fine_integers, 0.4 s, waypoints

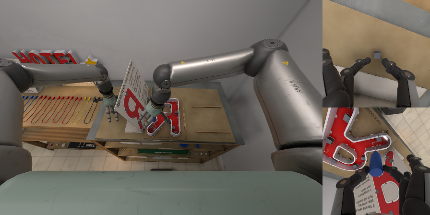R 451 47 194, 18 19 -97, -69 72 1, 28, tips 0 -24 144, 23 77 145, 0 22 147, -23 78 145. L 568 337 77, -2 10 -99, 98 21 0, 25, tips 0 22 145, 23 -102 129, 0 -21 147, -23 -100 131. Base. Head 0 55. Camera 129 2 729, 57 0 -82, 0 -100 0
45051,4704,19418,-10785,26883,1559,2830,0,-2441,14449,2303,7743,14481,0,2159,14658,-2303,7751,14478,56825,33669,7718,-19288,-23756,-1019,2492,0,2202,14496,2303,-10244,12930,0,-2060,14685,-2303,-10015,13139,0,0,0,7,9605

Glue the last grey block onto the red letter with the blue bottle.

45526,4646,14929,-10780,26887,1547,1377,0,-1537,14145,2303,7749,14474,0,803,14189,-2303,7758,14472,57134,33402,5109,-19151,-23786,-1084,2857,0,2402,14496,2303,-10250,12923,0,-2260,14685,-2303,-10258,12904,6,0,3,10,9605
